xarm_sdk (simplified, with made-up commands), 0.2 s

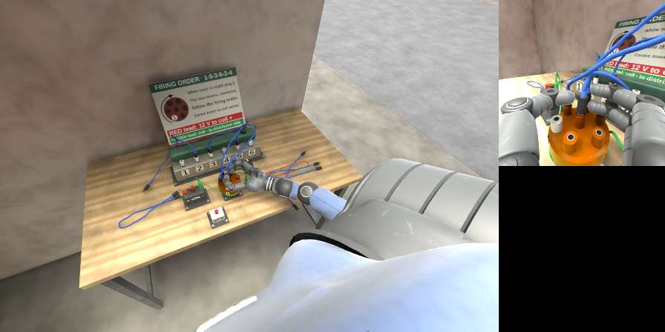R 646 -348 138, 85 53 -4, 53 -85 0, 22, tips 0 -22 158, 15 22 160, -15 21 160. Base. Head -38 50. Camera 113 -56 899, 51 -40 -77, -62 -78 0
arm.set_servo_cartesian([645.6, -348.2, 138.3, 177.9, -87.5, 34.0])
arm.set_gripper_position(120)
arm.move_thumb(0.0, -22.4, 158.5)
arm.move_index(15.2, 22.2, 160.2)
arm.move_middle(-15.2, 21.0, 159.7)
base.move(0.0, 0.0, 0.0)
head.move(-38.3, 49.8)

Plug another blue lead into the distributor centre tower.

arm.set_servo_cartesian([645.3, -347.9, 137.8, 178.4, -87.5, 33.5])
arm.set_gripper_position(117)
arm.move_thumb(0.0, -22.7, 158.4)
arm.move_index(15.2, 20.9, 160.1)
arm.move_middle(-15.2, 21.5, 159.9)
base.move(-0.1, 0.0, 0.0)
